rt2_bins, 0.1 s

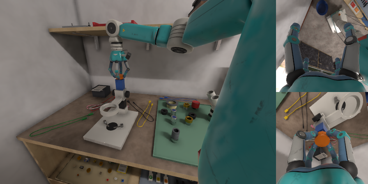R 534 -437 260, 0 -1 -100, 83 56 0, 34, tips 0 -24 123, 24 0 123, 0 24 123, -23 0 123. L 374 303 546, -5 0 -100, 28 -96 -2, 126, tips 0 73 123, 73 0 123, 0 -73 123, -73 0 123. Base. Head -53 24. Camera 132 -73 403, 55 -73 -41, -80 -61 0

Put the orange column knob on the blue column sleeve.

0 128 128 128 128 128 128 180 128 127 128 129 128 128 128 129 128 127 128 128 128 128 128 128 128 128 0 128 128 128 128 128 128 128 128 128 128 128 128 128 128 128 128 128
